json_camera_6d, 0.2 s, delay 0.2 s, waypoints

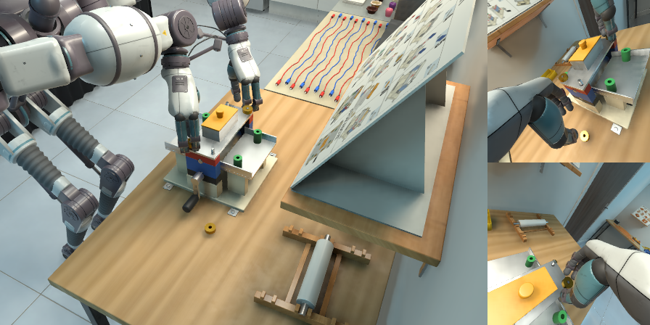R -129 -60 983, 0 73 68, 7 68 -73, 31, tips 21 33 153, 34 84 155, 9 84 154. L -3 -180 1198, -2 72 69, -51 -60 62, 42, tips 21 -27 153, 34 -89 154, 9 -90 154. Base. Camera 1607, 1 -73 -68
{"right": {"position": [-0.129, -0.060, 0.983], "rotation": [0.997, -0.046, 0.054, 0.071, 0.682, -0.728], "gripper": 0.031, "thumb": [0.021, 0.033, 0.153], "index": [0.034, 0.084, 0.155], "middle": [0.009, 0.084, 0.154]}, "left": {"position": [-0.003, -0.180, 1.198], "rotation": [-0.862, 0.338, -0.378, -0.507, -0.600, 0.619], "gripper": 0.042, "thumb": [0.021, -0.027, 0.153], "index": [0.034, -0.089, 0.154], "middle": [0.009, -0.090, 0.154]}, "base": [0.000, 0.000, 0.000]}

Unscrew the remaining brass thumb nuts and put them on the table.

{"right": {"position": [-0.130, -0.058, 0.985], "rotation": [0.997, -0.047, 0.054, 0.071, 0.683, -0.727], "gripper": 0.000, "thumb": [0.025, 0.064, 0.143], "index": [0.032, 0.066, 0.151], "middle": [0.008, 0.067, 0.150]}, "left": {"position": [0.002, -0.220, 1.117], "rotation": [-0.958, 0.179, -0.223, -0.285, -0.665, 0.690], "gripper": 0.043, "thumb": [0.022, -0.027, 0.153], "index": [0.034, -0.090, 0.154], "middle": [0.009, -0.090, 0.154]}, "base": [0.000, 0.000, 0.000]}
